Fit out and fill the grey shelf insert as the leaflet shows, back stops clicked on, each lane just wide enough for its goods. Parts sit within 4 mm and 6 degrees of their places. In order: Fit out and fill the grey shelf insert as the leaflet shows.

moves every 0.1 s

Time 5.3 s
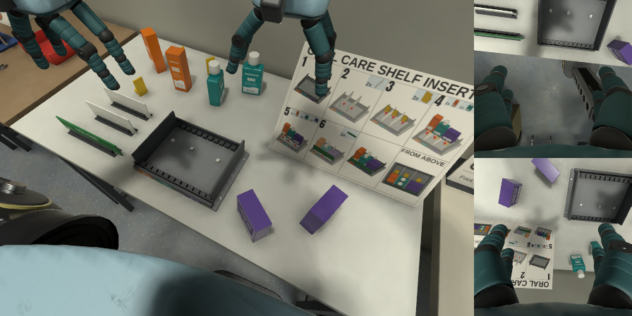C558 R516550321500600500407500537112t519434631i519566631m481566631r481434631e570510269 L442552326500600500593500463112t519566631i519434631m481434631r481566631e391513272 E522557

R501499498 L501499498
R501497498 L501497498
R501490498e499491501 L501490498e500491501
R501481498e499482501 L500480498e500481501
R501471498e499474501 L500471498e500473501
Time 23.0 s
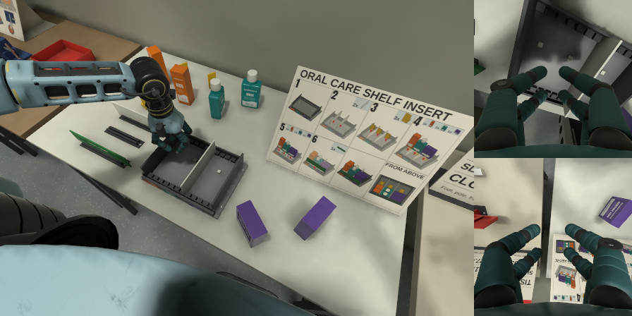C557 R604582269500600500407500537030t519477631i519523631m481523631r481477631e623547197 L454628347501600502600499497014t519515631i519485631m481485631r481515631e396550304 E522557

L444502530500459501500
L445502529500459501500
L445502529500458500500
L445501529500458500500
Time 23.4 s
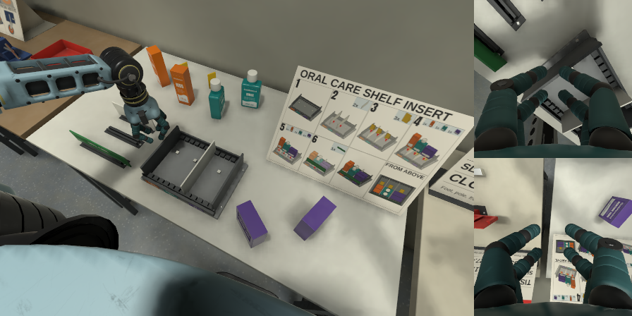C557 R604582269500600500407500537030t519477631i519523631m481523631r481477631e623547197 L437629357500600501591500542014t519515631i519485631m481485631r481515631e392551300 E522557

L445501530500458500500
L445502529500459501500
L447501529500460501500
L452501526500464501500
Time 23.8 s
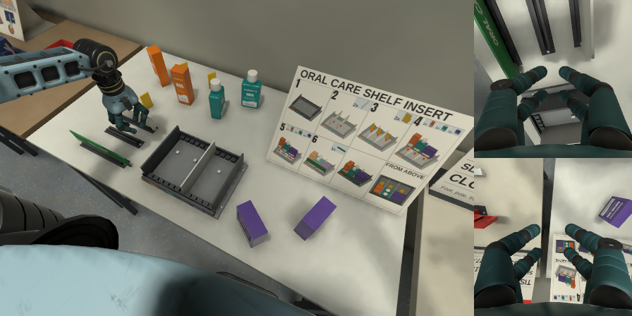C557 R604582269500600500407500537030t519477631i519523631m481523631r481477631e623547197 L421630366500600500567500575014t519515631i519485631m481485631r481515631e391551299 E522557

L459501522501469500500
L469501517501476500500e505498508
L477500512501483501500e504497507
L486499507501490501500
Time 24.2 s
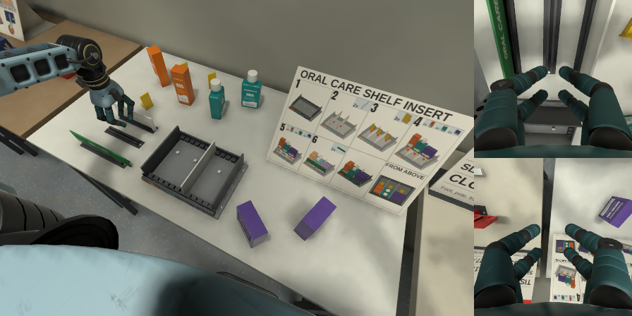C557 R604582269500600500407500537030t519477631i519523631m481523631r481477631e623547197 L409631372500600500540500592014t519515631i519485631m481485631r481515631e393551301 E522557

hold
hold
L500499499
hold
L500499499500500500500
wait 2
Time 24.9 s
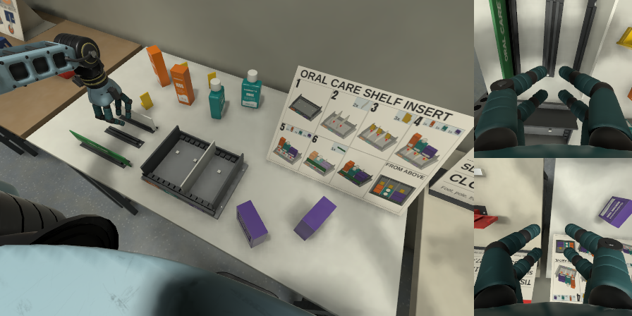C557 R604582269500600500407500537030t519477631i519523631m481523631r481477631e623547197 L408630373500600500537500593014t519515631i519485631m481485631r481515631e393551302 E522557

hold
B501504497
B502515489
B504529478
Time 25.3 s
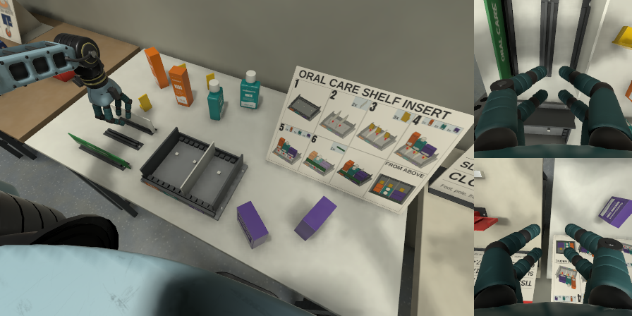C557 R604583269499600500407499537030t519477631i519523631m481523631r481477631e623547199 L407629373499600500537500593014t519515631i519485631m481485631r481515631e392551301 E522557

B506539471
B507541470
B506535475
L502499498 B503521484
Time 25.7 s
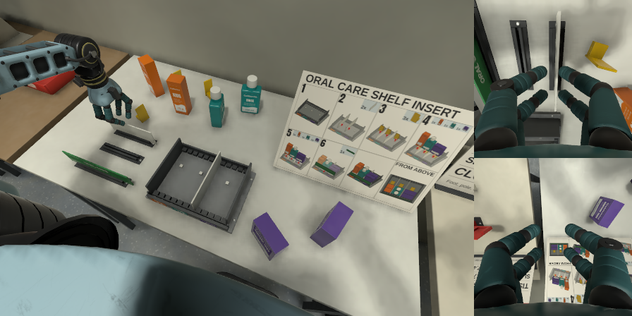C558 R605581269501600499407501537030t519477631i519523631m481523631r481477631e627546196 L409631373500600500537500593014t519515631i519485631m481485631r481515631e397551299 E522557

hold
R509502493501500501500
hold
hold
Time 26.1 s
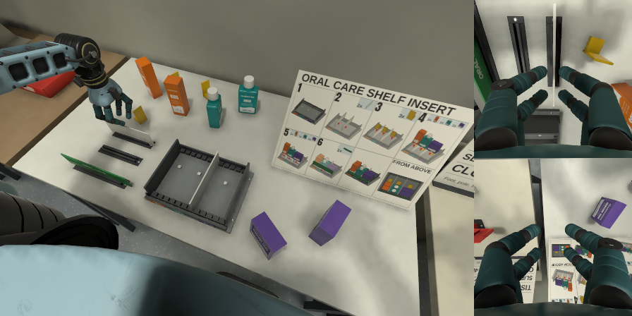C557 R604582269499600500407499537030t519477631i519523631m481523631r481477631e621547198 L408629373499600501537500593014t519515631i519485631m481485631r481515631e392551302 E522557

hold
hold
hold
hold
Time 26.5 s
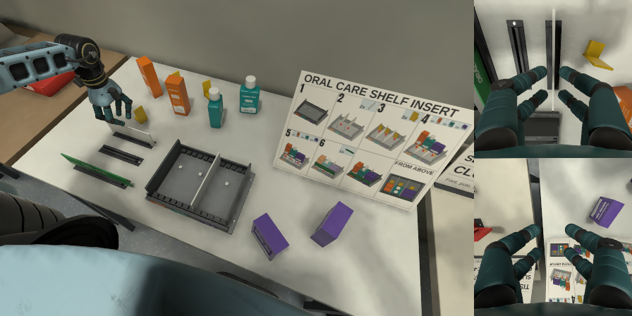C558 R605582269500600500407500537030t519477631i519523631m481523631r481477631e624547196 L408631373500600500537500593014t519515631i519485631m481485631r481515631e394551301 E522557

hold
hold
hold
hold
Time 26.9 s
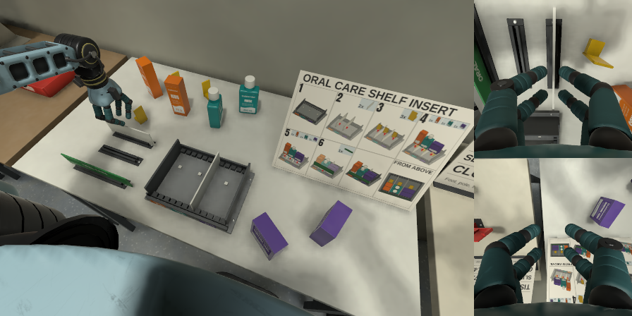C557 R604582269500600500407500537030t519477631i519523631m481523631r481477631e623547197 L408630373500600500537500593014t519515631i519485631m481485631r481515631e393551302 E522557

hold
L501500499t500506500i500494500m500494500r500506500
L501501499t500508500i500492500m500492500r500508500
L501507499
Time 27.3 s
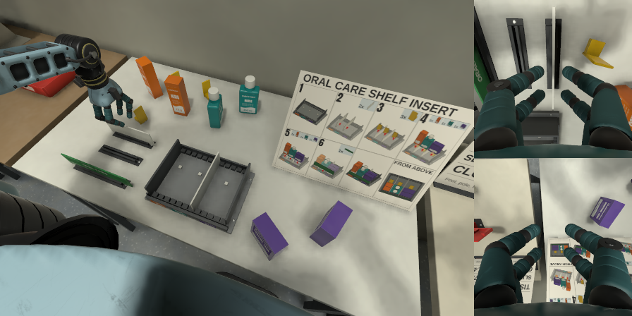C557 R604582269500600500407500537030t519477631i519523631m481523631r481477631e623547197 L408631373500600500537500593025t519521631i519480631m481480631r481521631e394551302 E522557

L500512499
L500511499
hold
hold
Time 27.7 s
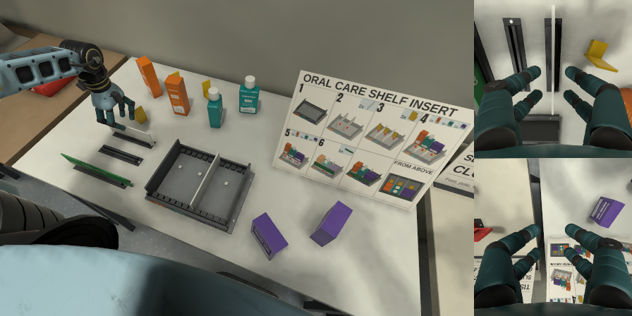C557 R605582269500600500407500537030t519477631i519523631m481523631r481477631e623547197 L409634373500600500537500593030t519523631i519477631m481477631r481523631e394551303 E522557

L500500498
hold
hold
hold
L500505499t500495500i500505500m500505500r500495500
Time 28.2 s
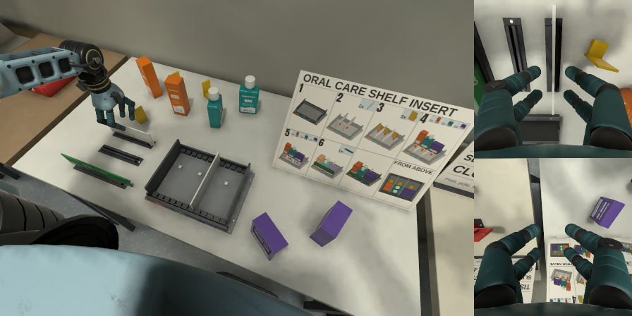C557 R604582269500600500407500537030t519477631i519523631m481523631r481477631e623547197 L408634373500600500537500593030t519523631i519477631m481477631r481523631e394552303 E522557

L501511499
L501518498500499499500t500495500i500505500
L501521499t500495500i500505500m500505500r500495500
L499520499t500495500i500505500m500505500r500496500
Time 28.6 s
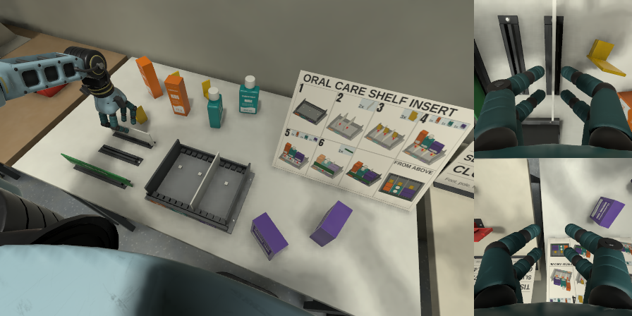C557 R604582269500600500407500537030t519477631i519523631m481523631r481477631e623547197 L409639373500600500537500593019t519517631i519482631m481482631r481518631e395553304 E522557

L500516499t500495500i500505500r500496500
L500510499t500495500i500505500m500505500r500496500
Lt500495500i500505500m500505500r500496500
Lt500495500i500505500r500496500
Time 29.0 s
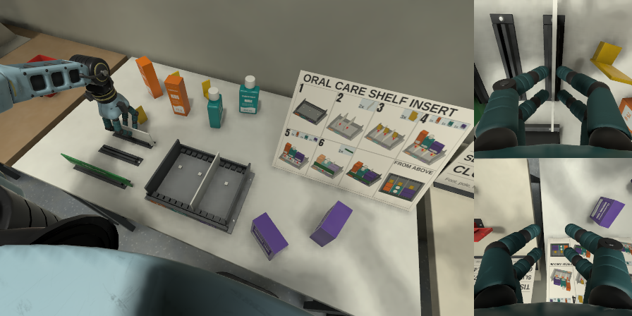C557 R604582269500600500407500537030t519477631i519523631m481523631r481477631e623547197 L409643373501600500536500593007t519511631i519488631m481488631r481514631e397554305 E522557

Lt500495500i500505500m500505500r500496500
Lt500495500i500505500m500505500r500496500
Lt500500499i500501500m500502500r500496500
Lt500500499m500499500r500495500
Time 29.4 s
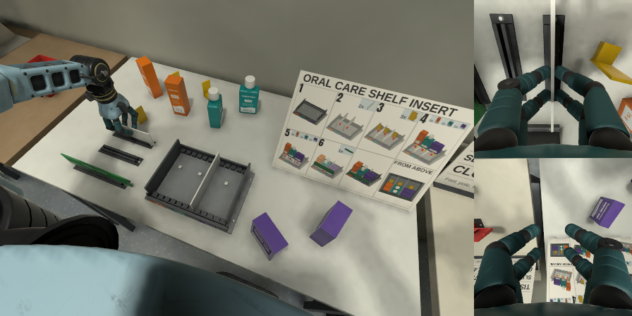C557 R604582269500600500407500537030t519477631i519523631m481523631r481477631e623547197 L409643373501600500537500593001t519508632i519491632m481491632r481509631e397554305 E522557

Li500500499r500495500
Lt500492497i500512495m500511495r500492496
Lt500481491i500528484m500528485r500476485
Lt500473483i500540470m500540470r500464471
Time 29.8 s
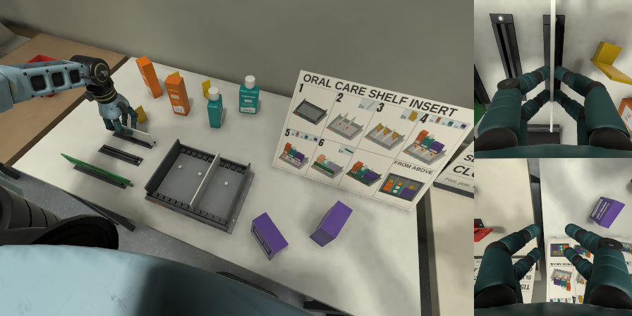C557 R604582269500600500407500537030t519477631i519523631m481523631r481477631e623547197 L409643373501600500536500593000t519507631i519492631m481492631r481507631e397554305 E522557

Lt500471480i500541466m500540467r500462467
hold
Lt500472481r500463468
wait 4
L501498498
hold
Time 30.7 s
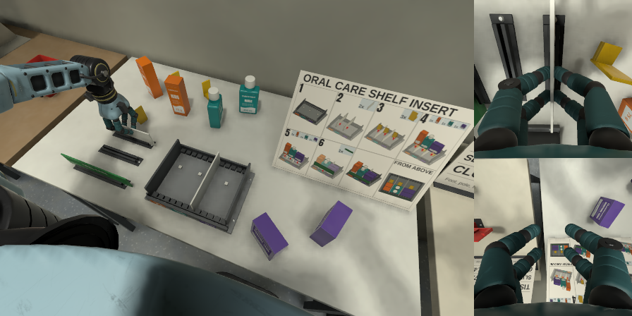C557 R604582269500600500407500537030t519477631i519523631m481523631r481477631e623547197 L409643373501600500537500593000t519506630i519493631m481493631r481506630e397554305 E522557

hold
hold
hold
L500491499t500477486i500536474m500534475r500469477
L500482498t500482490i500529482m500527483r500476485
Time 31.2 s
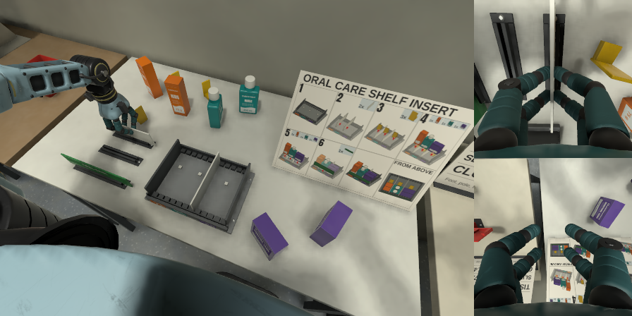C557 R604582269500600500407500537030t519477631i519523631m481523631r481477631e623547197 L409643373501600500537500593000t519506630i519493631m481493631r481506630e396554305 E522557

L504466495500496500500t500485493i500524486m500523487r500481489
L511455490500491500500t500488494i500521489m500519490r500484491
L522452481500480501500t500489495i500518491m500516492r500487493
L534455472500471501500t500490495i500516492m500514493r500488494
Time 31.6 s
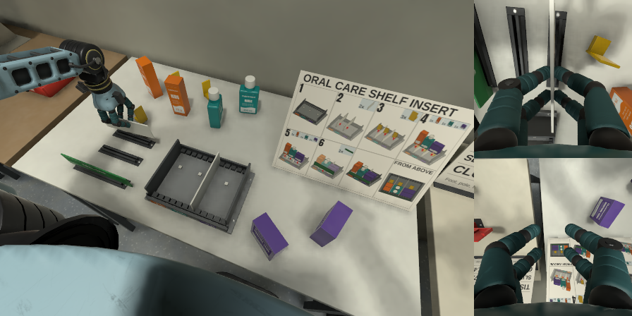C557 R604582269500600500407500537030t519477631i519523631m481523631r481477631e623547197 L412631370500600501528499596000t519506631i519492631m481492631r481507630e392551300 E522557

L542462466499463501500t500491496i500515493m500513494r500489495
L546468462499459500500i500514494m500512495r500490496
L548475461499457500500t500492497i500513494m500511495r500491496
L548481460499457500500m500510495
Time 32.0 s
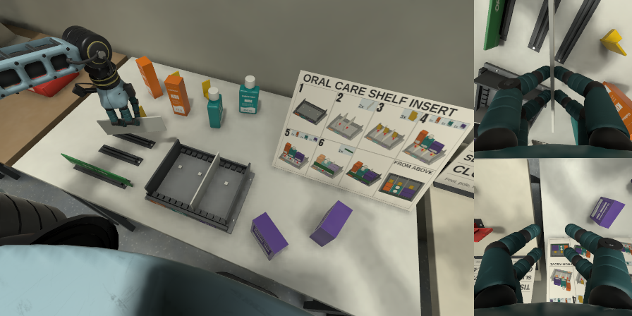C557 R605582269500600500407500537030t519477631i519523631m481523631r481477631e623547197 L425620360499600501486499599000t519507631i519492632m481492631r481508631e388551294 E522557

L548489460498457500500i500513494m500510496r500492496
L548495460498457499500
L548503460498457499500t500493497i500512494m500509496
L549509460499457499500
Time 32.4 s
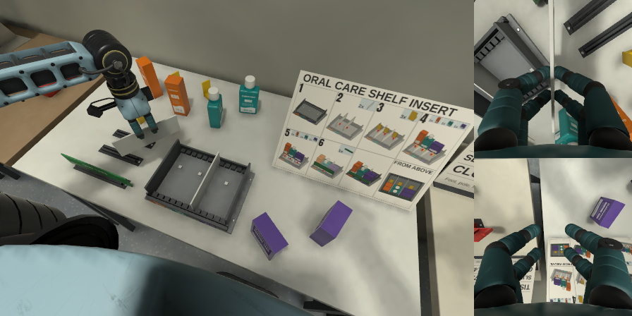C557 R605582269500600500407500537030t519477631i519523631m481523631r481477631e623547197 L441617347499600500443499582000t519507631i519492632m481492631r481508631e388551294 E522557

L548514460499458500500r500491496
Re499500500 L547519461499459499500e513497520
L538526468499466499500i500512495
L528531476499474499500
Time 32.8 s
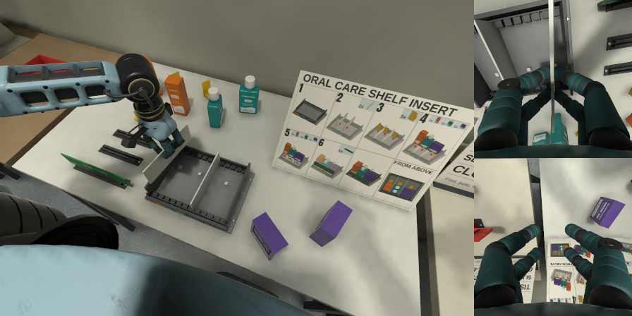C557 R604582269500600500407500537030t519477631i519523631m481523631r481477631e623547197 L455623336499600499413499549000t519507631i519492631m481492631r481508631e391550299 E522557

L516530485499485499500
L508525491
L503516496
hold
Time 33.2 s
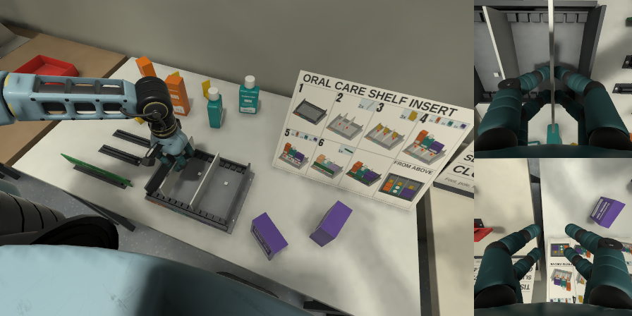C557 R604582269500600500407500537030t519477631i519523631m481523631r481477631e623547197 L459632332499600498407500537000t519507631i519492632m481492631r481508631e394551303 E522557

hold
hold
hold
L499500499
L499502499500501499500r500492497
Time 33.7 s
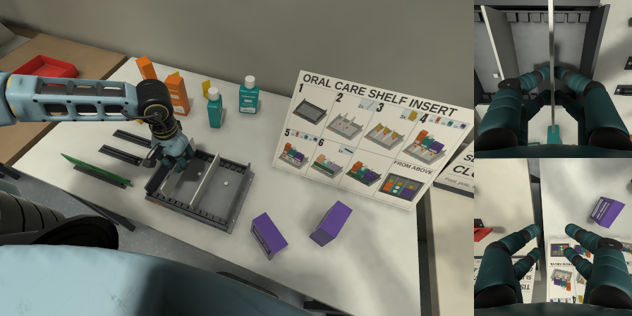C557 R604582269500600500407500537030t519477631i519523631m481523631r481477631e623547197 L460633332500600498407500537000t519507631i519492632m481492631r481508631e394551303 E522557

L499504499500502499500
L499506499
L499507499
L500507500
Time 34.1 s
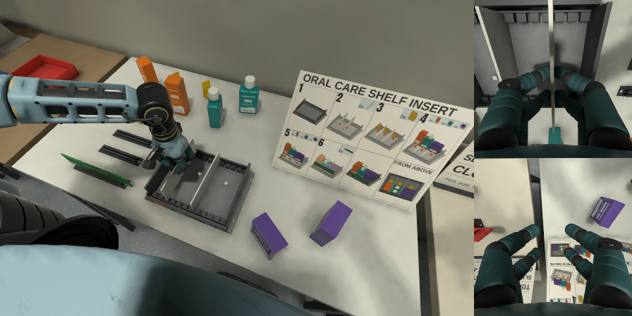C557 R604582269500600500407500537030t519477631i519523631m481523631r481477631e623547197 L459635332501600498408501539000t519507631i519492632m481492631r481508631e394552303 E522557

L500506501501500500500
L501506502
L501506502
L500506501
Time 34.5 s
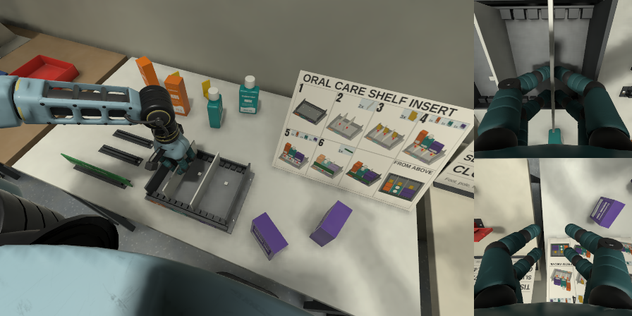C557 R604582269500600500407500537030t519477631i519523631m481523631r481477631e623547197 L460637333500600499408501539000t519507631i519492632m481492631r481508631e395552304 E522557

L500506500
L500506500
L500507500
L499507499
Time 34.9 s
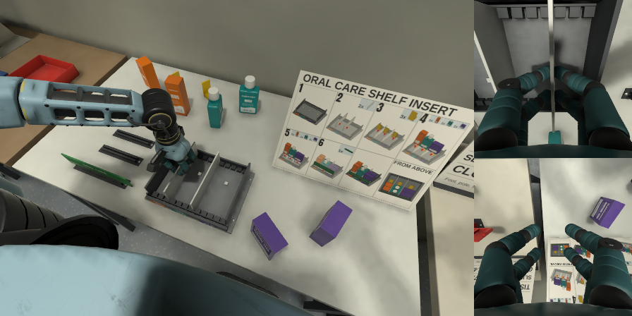C557 R604582269500600500407500537030t519477631i519523631m481523631r481477631e623547197 L460639333500600499408501539000t519507631i519492632m481492631r481508631e396552305 E522557

L499506499
L499506499
L499505498
hold
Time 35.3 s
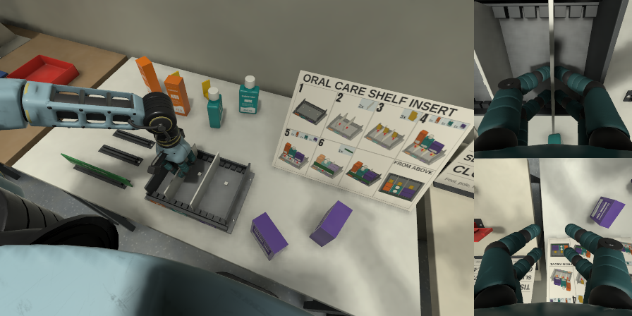C557 R604582269500600500407500537030t519477631i519523631m481523631r481477631e623547197 L460641333500600499408501539000t519507631i519492632m481492631r481508631e396553305 E522557

hold
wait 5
L499500499
hold
Lt500492496i500513494m500508497
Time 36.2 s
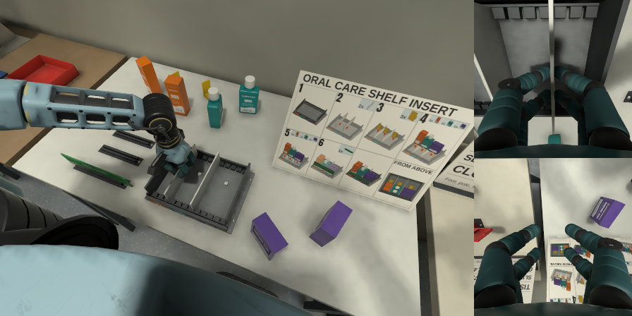C557 R604582269500600500407500537030t519477631i519523631m481523631r481477631e623547197 L459641333501600499408501539000t519507631i519492632m481492631r481508631e396553305 E522557

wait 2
Lt500502500i500498500m500498500r500502500
hold
Lt500502500
Lt500502500i500498500m500498500r500502500
Lt500502500
Lt500503500i500498500
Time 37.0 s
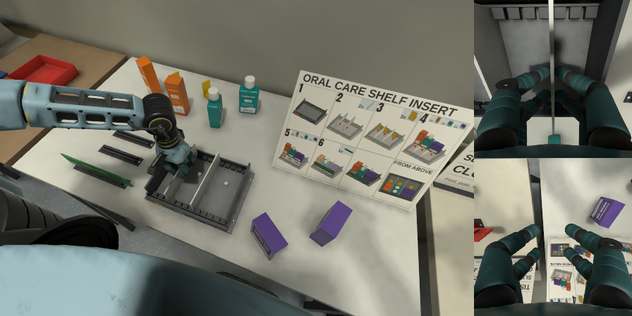C557 R604582269500600500407500537030t519477631i519523631m481523631r481477631e623547197 L459641333500600499408501539006t519510631i519488632m481489631r481511631e396553305 E522557

Lt500503500m500498500r500502500
Lt500504500i500498500
Lr500502500
Li500498500m500498500r500502500
Lt500501500r500502500
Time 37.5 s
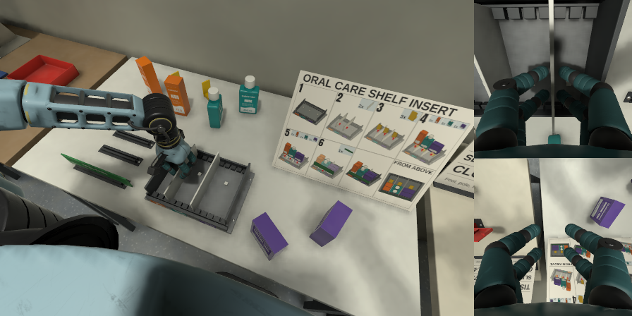C557 R604582269500600500407500537030t519477631i519523631m481523631r481477631e623547197 L459641333500600499408501539013t519515631i519486632m481487631r481514631e396553305 E522557

Li500498500m500498500r500502500
Lm500498500
hold
L500495500i500500499
L500487500
L500476501500505500500
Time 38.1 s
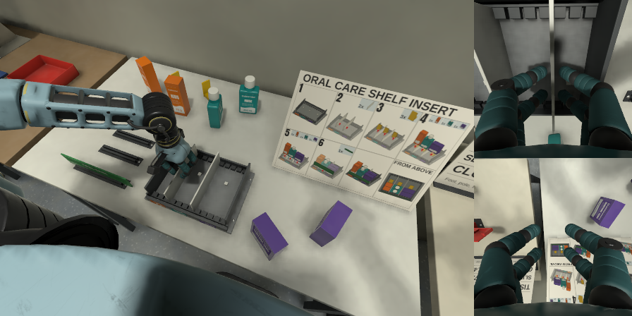C557 R604582269500600500407500537030t519477631i519523631m481523631r481477631e623547197 L460640333501600499408501539014t519515631i519485631m481485631r481515631e396553305 E522557

L501465504501514500500
L503462507502525499500
L505466510503534498500
L506474512503540497500
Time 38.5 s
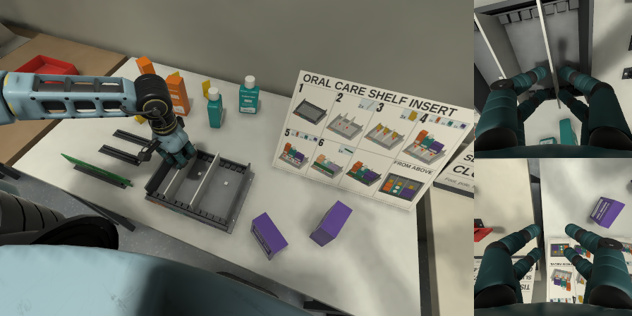C557 R604582269500600500407500537030t519477631i519523631m481523631r481477631e623547197 L460629335502600501418501558014t519515631i519485631m481485631r481515631e394551303 E522557

L506480513503543497500
Re500500500 L505484514503543496500e501494502
L505487514503543496500
L505489514503543496500
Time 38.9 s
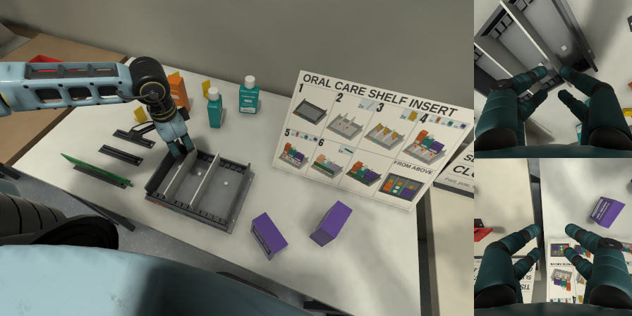C557 R604582269500600500407500537030t519477631i519523631m481523631r481477631e623547197 L462623339506600502454501589014t519515631i519485631m481485631r481515631e394549303 E522557

L506490513502543496500
L506490514501543495500
L506490514501543495500
L505490514500543495500
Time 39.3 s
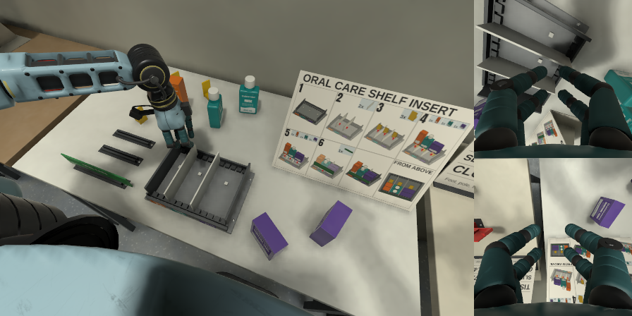C557 R604582269500600500407500537030t519477631i519523631m481523631r481477631e623547197 L465620344512599499500501600014t519515631i519485631m481485631r481515631e395549304 E522557

L505490514500544495500
L505490514499544495500
L506490514499543495500e516494515
L506490514498543496500
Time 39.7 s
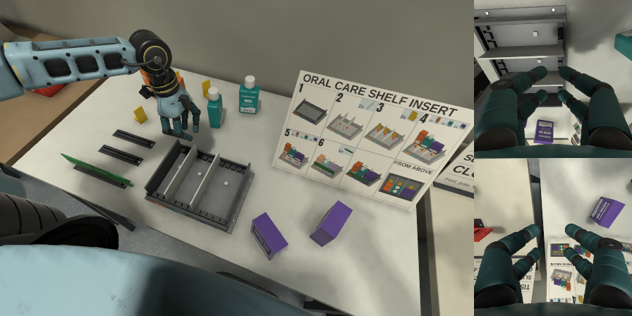C557 R604582269500600500407500537030t519477631i519523631m481523631r481477631e623547197 L466617349514599491547501588014t519515631i519485631m481485631r481515631e399548308 E522557

L507490514498543496500
L507490515497543496500
L507490514497543497500
L506491513497541497500
